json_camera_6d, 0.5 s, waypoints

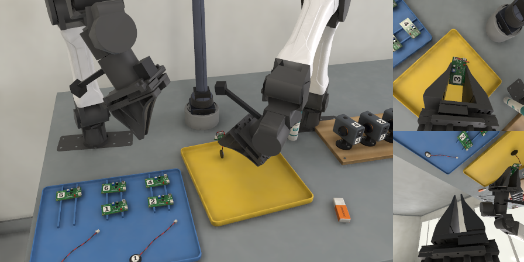R -101 1 672, 48 81 35, 34 -53 77, 11. L 69 17 884, -44 47 77, 60 -48 64, 29. Camera 619, 0 -81 -58
{"right": {"position": [-0.101, 0.001, 0.672], "rotation": [-0.809, 0.251, 0.531, 0.342, -0.533, 0.774], "gripper": 0.011}, "left": {"position": [0.069, 0.017, 0.884], "rotation": [-0.669, -0.741, 0.063, 0.597, -0.484, 0.640], "gripper": 0.029}}

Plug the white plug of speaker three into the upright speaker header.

{"right": {"position": [-0.101, 0.001, 0.672], "rotation": [-0.809, 0.251, 0.531, 0.342, -0.533, 0.774], "gripper": 0.011}, "left": {"position": [0.113, 0.065, 0.873], "rotation": [-0.695, -0.718, 0.034, 0.550, -0.501, 0.668], "gripper": 0.019}}
